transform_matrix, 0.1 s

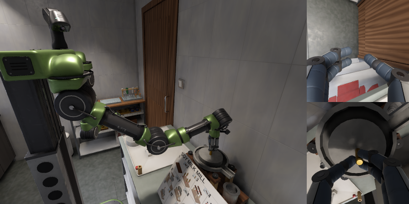R 731 -286 245, -4 -6 -100, -44 -89 7, 2, tips 0 -11 144, 12 8 146, -12 7 146. L 356 577 72, 48 36 -80, 87 -9 48, 22, tips 0 20 145, 12 -19 146, -12 -18 147. Base. Camera 152 -795 805, 36 86 -36, 92 -39 -1
right matrix: 0.896 -0.442 -0.040 0.731 -0.444 -0.894 -0.057 -0.286 -0.010 0.069 -0.998 0.245; gripper: 0.002; thumb: 0.000 -0.011 0.144; index: 0.012 0.008 0.146; middle: -0.012 0.007 0.146
left matrix: -0.098 0.872 0.479 0.356 0.930 -0.092 0.357 0.577 0.355 0.480 -0.802 0.072; gripper: 0.022; thumb: 0.000 0.020 0.145; index: 0.012 -0.019 0.146; middle: -0.012 -0.018 0.147
base: 0.000 0.000 0.000

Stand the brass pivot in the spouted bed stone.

right matrix: 0.896 -0.442 -0.042 0.731 -0.444 -0.894 -0.057 -0.286 -0.012 0.070 -0.997 0.238; gripper: 0.000; thumb: 0.000 -0.004 0.142; index: 0.012 0.002 0.144; middle: -0.012 0.003 0.145
left matrix: -0.098 0.872 0.479 0.356 0.930 -0.091 0.356 0.577 0.354 0.480 -0.802 0.072; thumb: 0.000 0.021 0.145
